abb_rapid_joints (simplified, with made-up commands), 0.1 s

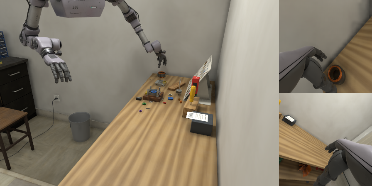R joints -40 8 138 0 -40 0, 322 -291 287, 35 -8 -93, 93 13 34, 96, tips 15 -12 123, 26 105 124, 5 106 125, -16 106 122, -40 102 103. L joints -47 54 74 14 -44 126, 76 747 117, 1 0 -100, 22 -98 0, 88, tips 15 5 124, 25 -98 126, 5 -98 125, -11 -40 66, -27 -37 60. Torso joints 698. Base. Camera 1273 -666 658, -66 63 -41, 68 73 3
T_ROB_R: MoveAbsJ [-40.0,8.4,137.6,0.0,-40.5,-0.2], v10, fine, tool0;
T_ROB_R: g_MoveTo 96.0;
T_ROB_R: Set_thumb [15.0,-12.0,123.1];
T_ROB_R: Set_index [25.9,105.4,124.4];
T_ROB_R: Set_middle [5.0,106.3,125.3];
T_ROB_R: Set_ring [-16.1,106.2,121.7];
T_ROB_R: Set_little [-39.7,102.0,103.2];
T_ROB_L: MoveAbsJ [-47.2,53.8,73.6,14.1,-43.9,126.0], v10, fine, tool0;
T_ROB_L: g_MoveTo 88.2;
T_ROB_L: Set_thumb [15.0,5.0,124.4];
T_ROB_L: Set_index [25.2,-98.4,125.6];
T_ROB_L: Set_middle [5.0,-98.0,125.3];
T_ROB_L: Set_ring [-11.3,-40.0,66.0];
T_ROB_L: Set_little [-27.0,-37.5,59.7];
Set_torso [697.6];
Set_base [0.0,0.0,0.0];

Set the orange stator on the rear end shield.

T_ROB_R: MoveAbsJ [-40.0,8.3,137.6,0.0,-40.5,-0.3], v10, fine, tool0;
T_ROB_L: MoveAbsJ [-45.0,52.3,71.8,14.2,-44.2,124.4], v100, fine, tool0;
T_ROB_L: g_MoveTo 88.0;
T_ROB_L: Set_thumb [15.1,4.2,124.4];
T_ROB_L: Set_index [25.4,-98.4,125.7];
T_ROB_L: Set_middle [5.0,-97.4,125.3];
T_ROB_L: Set_ring [-11.4,-40.0,66.1];
T_ROB_L: Set_little [-27.1,-37.5,59.7];
